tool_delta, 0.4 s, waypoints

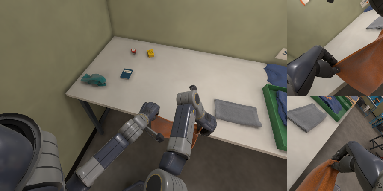R 277 632 296, -1 100 0, 97 1 -22, 0, tips 10 39 125, 22 50 126, 5 54 126, -12 47 122, -28 49 109. L 60 629 365, 20 92 35, -45 40 -79, 0, tips 15 -37 126, 22 -51 126, 5 -51 126, -13 -47 121, -28 -49 110. Base. Head 18 52. Camera 773, 0 79 61, 100 0 0

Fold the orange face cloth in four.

R500501498500500500501t509534485i498483492m500490495r500500500l500500500 L498500499500500500500t504466485i497520492m500509495r500500500l500500500
